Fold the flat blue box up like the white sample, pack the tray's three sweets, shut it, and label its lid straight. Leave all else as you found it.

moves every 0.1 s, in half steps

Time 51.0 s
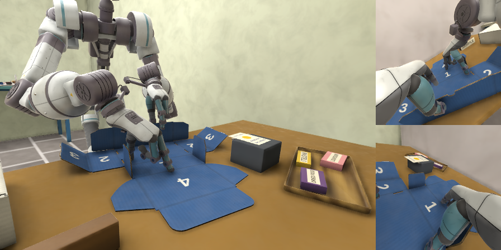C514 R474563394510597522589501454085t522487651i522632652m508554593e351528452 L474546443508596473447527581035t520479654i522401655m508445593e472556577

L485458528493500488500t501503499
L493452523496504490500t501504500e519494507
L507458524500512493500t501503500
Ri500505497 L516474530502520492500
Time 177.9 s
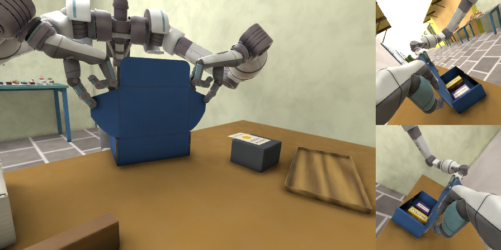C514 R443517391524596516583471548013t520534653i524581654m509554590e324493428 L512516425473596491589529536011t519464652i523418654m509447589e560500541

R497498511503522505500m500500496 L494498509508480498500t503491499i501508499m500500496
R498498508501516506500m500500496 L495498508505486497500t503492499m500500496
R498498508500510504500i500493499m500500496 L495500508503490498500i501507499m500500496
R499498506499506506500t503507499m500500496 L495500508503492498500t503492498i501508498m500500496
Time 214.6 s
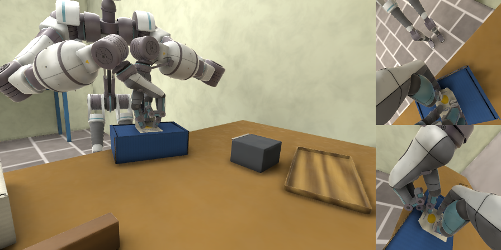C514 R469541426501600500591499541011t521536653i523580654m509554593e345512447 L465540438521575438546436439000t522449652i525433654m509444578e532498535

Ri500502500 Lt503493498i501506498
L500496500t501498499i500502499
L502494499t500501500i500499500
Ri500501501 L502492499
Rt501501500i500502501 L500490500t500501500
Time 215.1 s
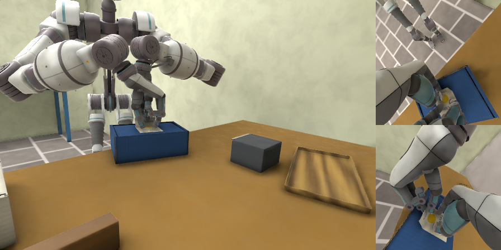C514 R469541426501600500591500541011t521536653i523580654m509554593e345512447 L465539437521575437546436439000t522450652i525431655m509444578e532497535

Rt501504499i500498500m500500499 L500488500t500502500i500500499
Rt501508498i501494499m500499496 L500488500t500503500i500499499
Rt501506499i501496499 L500488500t500508501i499495499m500502503
Rm500500496 L498490501t499512501i498491499m500501505
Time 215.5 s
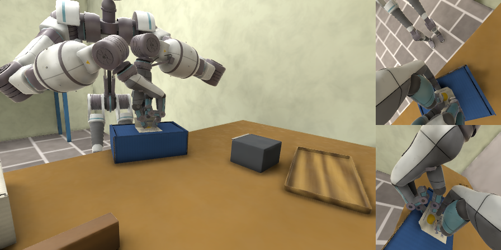C514 R470542426501600500591499541003t522542652i524577654m509553589e345512447 L465537437521575437546436439001t522456653i524423655m509445580e533497534

Rt500499500i500501500m500500496 Lt499511501i498490499m500501510
Rt499497501m500500496 Li499492499
Ri499502501m500501498 Lt500504500i499495499m500500504
Rm500501500 Lm500500503
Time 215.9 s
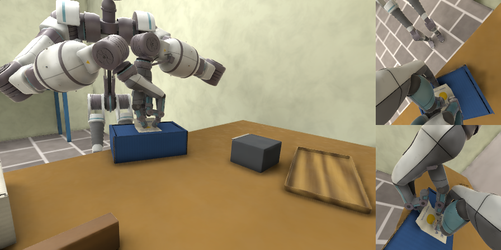C514 R469542426501600500591499541003t522542652i524577653m509554585e345512447 L465537437522575437546436439014t521465653i523415654m509446588e533496534

Rt499496501i499503501m500501502 Li499499500m500500503
L495498503i499500500
Rm500500503 L494498506i499501500m500500503
Rt499495501 L494498509i499502500
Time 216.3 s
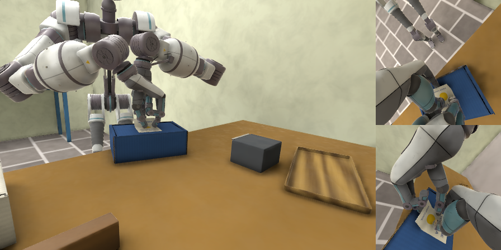C514 R469542426501600500591499541004t522542652i524577654m509555588e345512447 L465537438522575437546435439015t521466653i522414654m509446592e533496534

Rm499500502 L493498511
Rm499500502 L492498514i499503500
R500500500500500500500i499504501 L501500497500500500500i500503500
Rm500500502
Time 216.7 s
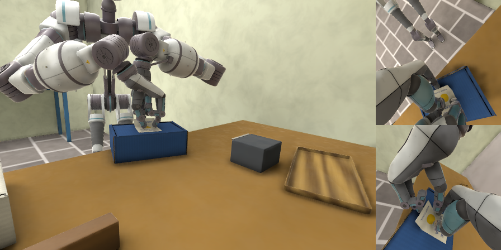C514 R469541426501600501591499541008t522538653i523579654m508554590e345512447 L465536438522574437546435439014t521466653i523417655m509446593e533497535

hold
hold
hold
hold
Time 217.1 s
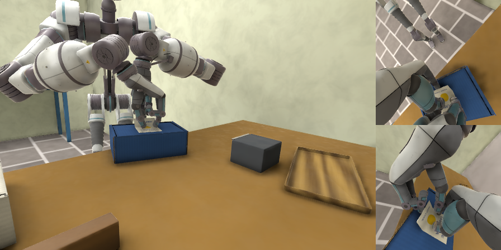C514 R469541426501600500591499541009t521537653i523580654m508554591e345512447 L465536438522575437546435439014t521466653i523418655m509446593e533496534

R501508497 L495492519503500501500
R500514496 L493484537t500503500i499498500
R499518494498502501500 L494472558t500506500i499495499
R498520497 L504466568
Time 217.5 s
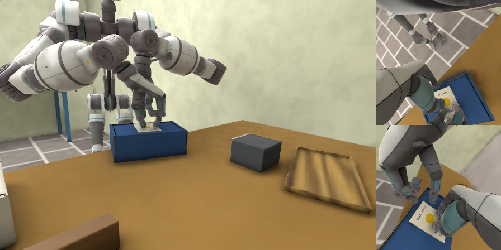C514 R470541426501600500591499540009t522538653i523580654m508554591e345512447 L464532447522575437546436439019t521470653i522414654m509446593e535496537

R500520496 L525460571
R500516493 L548456569
R502504487499500503500 L565452568
R506492480 L571450566
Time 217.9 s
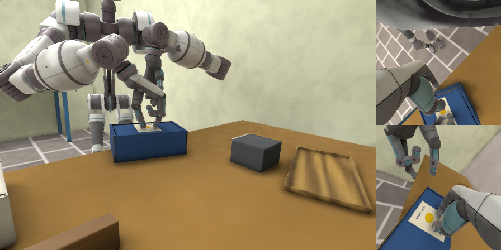C514 R470541425501600500591499540009t522538653i523580654m508555591e345512447 L471524460522575437546436439022t521472653i522412654m509446593e543490551

R512490467 L566454558
R518494461t500499500m500500502 L553462547
R513508468 L531478528
R508522483t500499500
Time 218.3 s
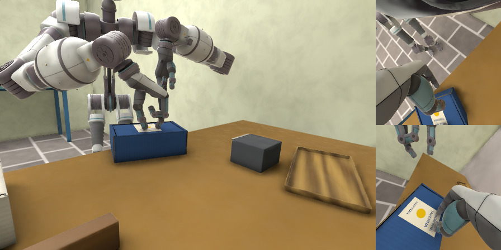C514 R473541418500600500591500540010t521537653i523580654m508554593e350509445 L483516470521575438546436439022t521472653i522412654m509446593e550483564

R502524492
R500522493
hold
Rt499499500i499501501 L502502496500500500500
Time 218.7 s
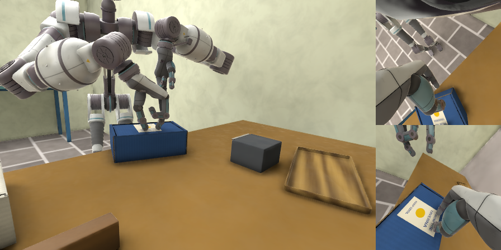C514 R473541418501600500591499541010t523536653i524579654m508554593e351509446 L482516470522575438546436439022t521472653i522412654m509446593e550483564

R496516498i499502501
R494508501
R491498512t498500500i499503501
R486490527t499500500
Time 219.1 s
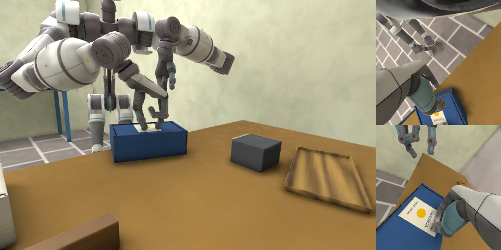C514 R472541419500600500592500540012t521536653i523581655m508554593e350510446 L482516469521575438546436438022t521472653i522412654m509446593e550483564

R477488547
R472492562t501500500
R472500562i500499499
R475508555
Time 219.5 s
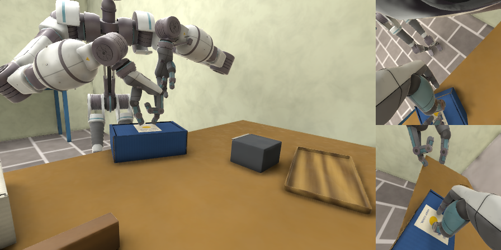C514 R467539431500600499592500540012t521536653i523581655m508555593e343513447 L482516470521575438546436439022t521472653i522412654m509446593e550483564

R484518536
R491526520
R497522507
R498518504i500501501
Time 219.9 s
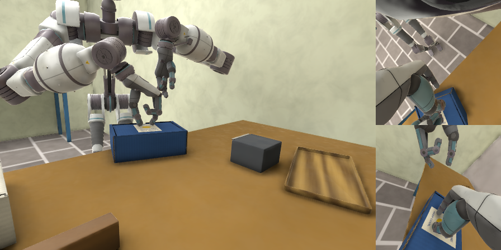C514 R465542435501600499592500540011t521536653i523579654m508555593e339516449 L482516470521575438546436439022t521472653i522412654m509446593e550482564

R499520503
R498518501
R498506501
R497490502t500498501i499505501
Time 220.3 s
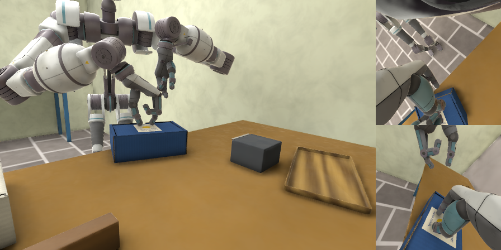C514 R465541435501600500592500540011t521535653i523580655m508555593e339516449 L482516470521575438546436438022t521472653i522412654m509446593e550483564

R486470499t500494500i499509500e490482487
R470452493t500493500i499510500e475474482
R442448482i499505500
R418456473
